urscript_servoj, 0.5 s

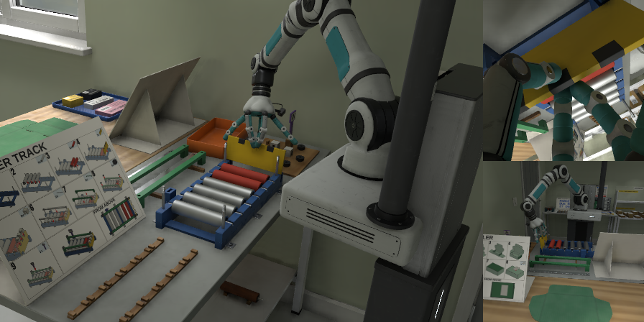R joints 32 46 88 13 72 -148, 511 -221 126, -23 40 -89, -27 85 46, 8, tips 0 -17 145, 117 -38 125, 8 11 145, -4 4 149, -111 -36 129. Torso joints 692. Base. Camera -289 1046 756, 51 -75 -42, -81 -58 7
servoj([0.5646, 0.7954, 1.5285, 0.2284, 1.2599, -2.5834])
rq_move(242)
set_thumb([0.000, -0.017, 0.145])
set_index([0.117, -0.038, 0.125])
set_middle([0.008, 0.011, 0.145])
set_ring([-0.004, 0.004, 0.149])
set_little([-0.111, -0.036, 0.129])
set_torso([0.692])
set_base([0.000, 0.000, 0.0000])

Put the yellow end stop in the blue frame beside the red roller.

servoj([0.5664, 0.8039, 1.5252, 0.2280, 1.2554, -2.5859])
rq_move(255)
set_thumb([0.000, -0.015, 0.144])
set_middle([0.007, 0.010, 0.145])
set_ring([0.000, 0.001, 0.146])
set_little([-0.112, -0.037, 0.129])
